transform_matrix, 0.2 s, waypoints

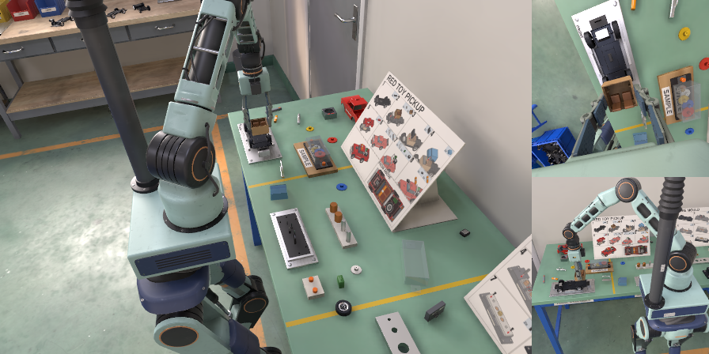R 260 483 117, 0 -2 -100, 100 -4 1, 57. Base. Camera 111 -692 835, 10 77 -63, 98 -20 -9
matrix: 0.043 0.999 0.005 0.260 0.999 -0.043 -0.018 0.483 -0.018 0.005 -1.000 0.117; gripper: 0.057
base: 0.000 0.000 0.000

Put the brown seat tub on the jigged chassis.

matrix: -0.009 1.000 0.007 0.263 1.000 0.010 -0.006 0.531 -0.006 0.007 -1.000 0.104; gripper: 0.047
